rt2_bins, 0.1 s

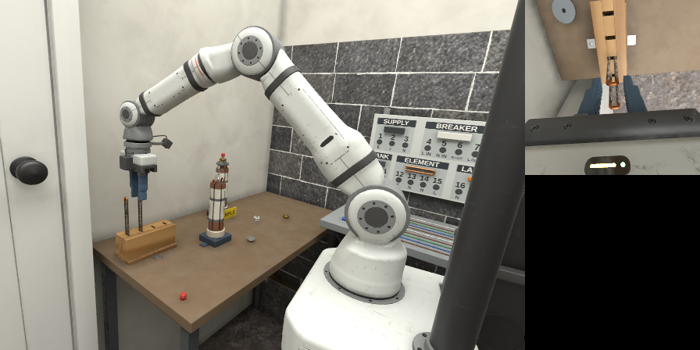R 678 56 189, -1 0 -100, -99 17 1, 29. Base. Camera 42 585 450, 42 -88 -23, -89 -45 9

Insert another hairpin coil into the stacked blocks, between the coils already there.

0 128 128 128 128 128 128 228 128 128 128
